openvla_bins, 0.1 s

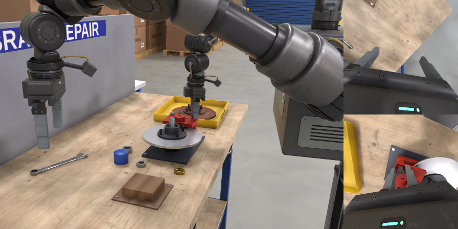R 90 2 1403, -3 95 31, 20 31 -93, 25. L -254 37 748, -2 95 31, 7 31 -95, 110. Base. Camera 544, 3 -95 -31

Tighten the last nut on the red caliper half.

128 127 128 128 128 128 73 128 128 128 128 128 128 255 128 128 128
